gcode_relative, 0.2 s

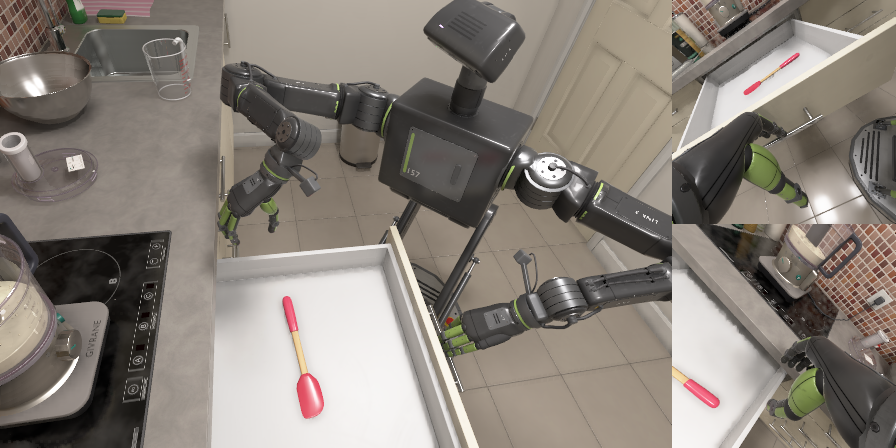R 480 -217 965, 0 0 -100, 87 -49 0, 60, tips 15 9 124, 21 85 126, 4 85 125, -13 85 122, -28 87 109. L 319 230 809, -12 -12 -99, -70 71 0, 95, tips 15 12 123, 20 -90 128, 4 -106 125, -13 -106 122, -28 -104 102. Camera 857 200 1585, -59 -35 -73, -57 82 7

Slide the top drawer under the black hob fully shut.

T1 G91 G1 X-15.8 Y-42.7 Z5.5 A0.0 B0.0 C0.0 S60.7
T2 G91 G1 X-4.3 Y17.4 Z17.5 A2.5 B-2.5 C0.1 S94.1
T2 M100 (index) 0.6 -7.6 -0.7
